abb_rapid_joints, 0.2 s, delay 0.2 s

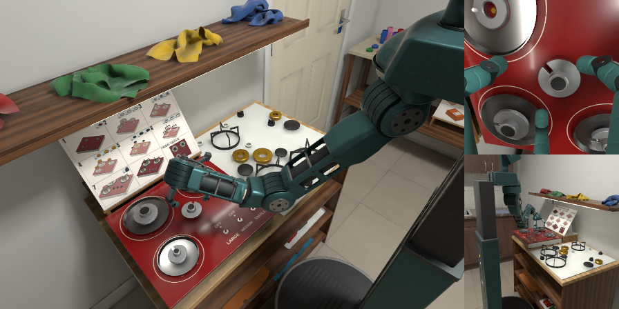R joints -49 38 83 -53 -103 -120, 494 295 144, 17 -12 -98, -82 54 -20, 88, tips 0 -52 153, 45 26 152, -45 26 153. Torso joints 662. Base. Camera -42 585 834, 55 -50 -67, -71 -70 -6
MoveAbsJ [-48.6,38.2,82.9,-53.3,-103.4,-119.7], vmax, fine, tool0;
g_MoveTo 88.1;
Set_thumb [0.0,-52.1,152.6];
Set_index [45.5,26.3,152.2];
Set_middle [-45.5,26.3,152.8];
Set_torso [662.3];
Set_base [0.0,0.0,0.0];

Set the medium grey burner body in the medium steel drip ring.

MoveAbsJ [-49.4,40.2,77.1,-58.2,-106.8,-111.4], vmax, fine, tool0;
g_MoveTo 88.3;
Set_thumb [0.0,-51.5,152.6];
Set_index [45.5,26.1,152.2];
Set_middle [-45.7,26.1,152.8];
Set_base [0.1,0.0,0.0];
